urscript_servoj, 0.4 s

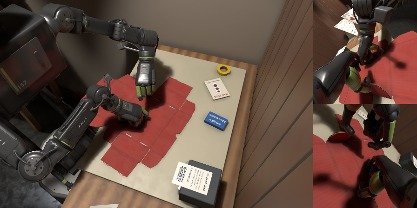R joints 59 3 -79 99 32 -82 54, 406 137 10, -3 -2 -100, 83 56 -4, 29, tips 16 16 107, 16 76 106, 6 44 74, -10 40 66, -21 39 59. L joints 12 49 -2 120 85 -78 -31, 397 225 78, 10 -18 -98, -46 87 -20, 25, tips 17 -18 107, 16 -73 108, 6 -43 75, -10 -40 66, -22 -39 59. Torso joints 356. Base. Camera 809 -256 895, -34 47 -81, 84 54 -3
servoj([1.0326, 0.0572, -1.3739, 1.7297, 0.5596, -1.4293, 0.9399]) # right
rq_move(179) # right
set_thumb([0.016, 0.016, 0.107]) # right
set_index([0.016, 0.076, 0.106]) # right
set_middle([0.006, 0.044, 0.074]) # right
set_ring([-0.010, 0.040, 0.066]) # right
set_little([-0.021, 0.039, 0.059]) # right
servoj([0.2157, 0.8555, -0.0281, 2.0891, 1.4820, -1.3553, -0.5490]) # left
rq_move(188) # left
set_thumb([0.017, -0.018, 0.107]) # left
set_index([0.016, -0.073, 0.108]) # left
set_middle([0.006, -0.043, 0.075]) # left
set_ring([-0.010, -0.040, 0.066]) # left
set_little([-0.022, -0.039, 0.059]) # left
set_torso([0.356])
set_base([0.000, 0.000, 0.0000])

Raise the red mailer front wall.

servoj([1.0201, 0.0500, -1.3910, 1.6967, 0.5716, -1.4263, 0.9301]) # right
rq_move(165) # right
set_thumb([0.017, 0.017, 0.107]) # right
set_index([0.014, 0.088, 0.113]) # right
set_middle([0.006, 0.043, 0.074]) # right
servoj([0.4776, 0.7943, -0.2355, 1.9743, 1.2654, -1.4375, -0.2758]) # left
rq_move(178) # left
set_thumb([0.016, -0.016, 0.107]) # left
set_index([0.016, -0.077, 0.108]) # left
set_little([-0.021, -0.039, 0.060]) # left
set_torso([0.355])
set_base([0.000, 0.000, -0.0003])
